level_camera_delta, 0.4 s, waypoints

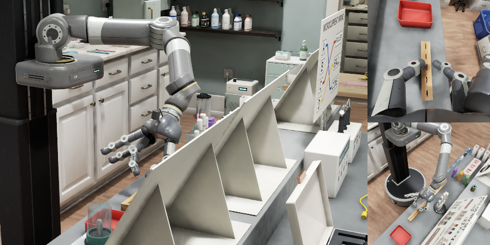R -99 603 1611, -38 73 -56, -88 -10 46, 17, tips 0 -21 176, 30 125 157, 0 19 178, -30 125 157. Camera 1536, 1 27 96, 100 -2 0

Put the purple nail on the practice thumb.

R501512500500500500499t500502500i500500500m500498500r500500500
